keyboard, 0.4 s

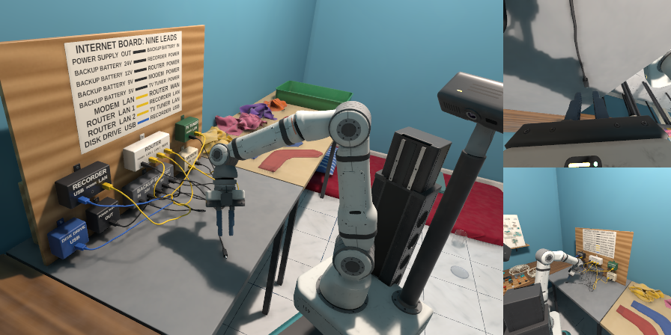R -14 632 779, 10 84 -54, 98 0 18, 21. Base. Camera 1457, 5 47 88, 100 -10 0

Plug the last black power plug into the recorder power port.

> f27 s10 q3
